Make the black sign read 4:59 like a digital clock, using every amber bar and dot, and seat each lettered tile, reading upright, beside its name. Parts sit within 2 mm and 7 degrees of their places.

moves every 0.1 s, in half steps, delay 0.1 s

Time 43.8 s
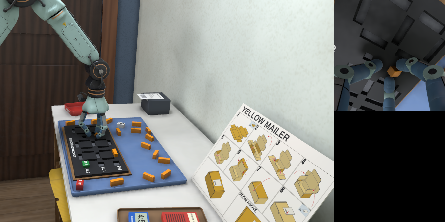C520 R444637554501600501594499535025t500479647i518510647m482510647e390513525

hold
hold
hold
hold
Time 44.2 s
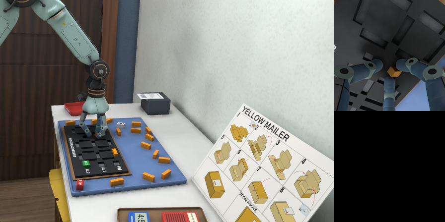C520 R444637554501600501594499535025t500479647i518510647m482510647e390513525

hold
hold
hold
hold
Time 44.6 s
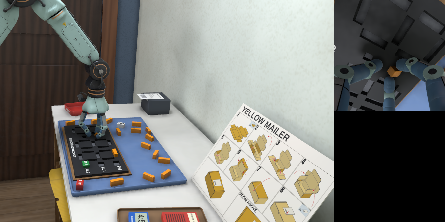C520 R444637554501600501594499535025t500479647i518510647m482510647e390513525

hold
hold
hold
hold
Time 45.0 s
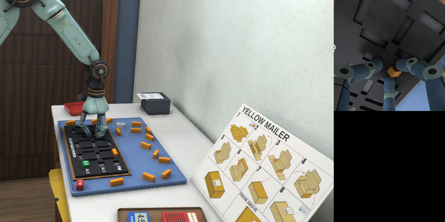C520 R444637554501600501594499535025t500479647i518510647m482510647e390513525

hold
hold
hold
hold
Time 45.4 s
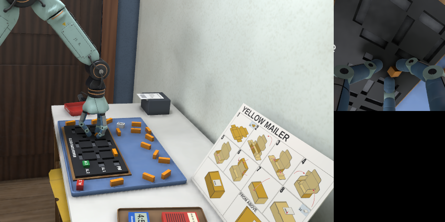C520 R444637554501600501594499535025t500479647i518510647m482510647e390513525

hold
hold
hold
hold
